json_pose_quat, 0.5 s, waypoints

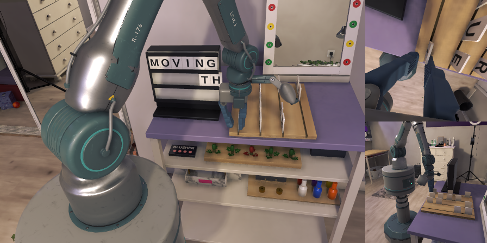R 515 -57 43, 6 4 -100, 44 -90 -1, 18. Camera -179 -437 638, 60 54 -58, 61 -79 -11
{"arm": {"position": [0.515, -0.057, 0.043], "rotation": [0.013, -0.973, -0.228, -0.036], "gripper": 0.018}}

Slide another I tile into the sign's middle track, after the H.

{"arm": {"rotation": [0.013, -0.972, -0.232, -0.035], "gripper": 0.000}}
